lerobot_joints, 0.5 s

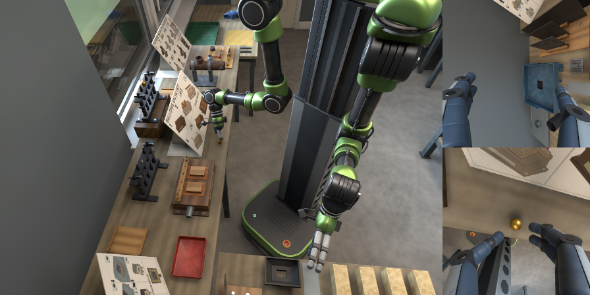R joints 74 -20 98 26 -103 47, 173 -395 71, -4 -6 -100, -51 -86 7, 41, tips 0 -29 145, 12 29 146, -12 28 146. L joints 21 -15 131 4 -100 3, 469 359 335, 78 28 -56, -50 -27 -83, 126, tips 0 75 145, 12 -74 147, -12 -74 147. Torso joints 832. Base. Camera 826 420 1214, -40 -50 -77, -73 68 -6
{"right_j1.pos": 73.7, "right_j2.pos": -20.4, "right_j3.pos": 98.0, "right_j4.pos": 26.0, "right_j5.pos": -102.8, "right_j6.pos": 46.8, "right_grip.pos": 32, "right_thumb_x.pos": 0.0, "right_thumb_y.pos": -29.4, "right_thumb_z.pos": 145.4, "right_index_x.pos": 11.5, "right_index_y.pos": 28.5, "right_index_z.pos": 146.3, "right_middle_x.pos": -11.5, "right_middle_y.pos": 28.2, "right_middle_z.pos": 146.5, "left_j1.pos": 20.8, "left_j2.pos": -14.6, "left_j3.pos": 130.7, "left_j4.pos": 3.5, "left_j5.pos": -100.1, "left_j6.pos": 3.2, "left_grip.pos": 100, "left_thumb_x.pos": 0.0, "left_thumb_y.pos": 75.2, "left_thumb_z.pos": 145.4, "left_index_x.pos": 11.5, "left_index_y.pos": -74.0, "left_index_z.pos": 146.6, "left_middle_x.pos": -11.5, "left_middle_y.pos": -74.0, "left_middle_z.pos": 146.6, "t1.pos": 831.8, "forward.pos": 0.0, "left.pos": 0.0, "turn_left.pos": 0.0}

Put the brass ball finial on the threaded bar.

{"right_j1.pos": 74.0, "right_j2.pos": -18.2, "right_j3.pos": 89.7, "right_j4.pos": 25.4, "right_j5.pos": -97.3, "right_j6.pos": 43.9, "right_grip.pos": 32, "right_thumb_x.pos": 0.0, "right_thumb_y.pos": -29.4, "right_thumb_z.pos": 145.3, "right_index_x.pos": 11.5, "right_index_y.pos": 28.6, "right_index_z.pos": 146.3, "right_middle_x.pos": -11.5, "right_middle_y.pos": 28.3, "right_middle_z.pos": 146.4, "left_j1.pos": 20.8, "left_j2.pos": -14.6, "left_j3.pos": 130.7, "left_j4.pos": 3.5, "left_j5.pos": -100.1, "left_j6.pos": 3.2, "left_grip.pos": 100, "left_thumb_x.pos": 0.0, "left_thumb_y.pos": 75.2, "left_thumb_z.pos": 145.4, "left_index_x.pos": 11.5, "left_index_y.pos": -74.1, "left_index_z.pos": 146.5, "left_middle_x.pos": -11.5, "left_middle_y.pos": -74.1, "left_middle_z.pos": 146.5, "t1.pos": 831.8, "forward.pos": 0.0, "left.pos": 0.1, "turn_left.pos": 0.0}
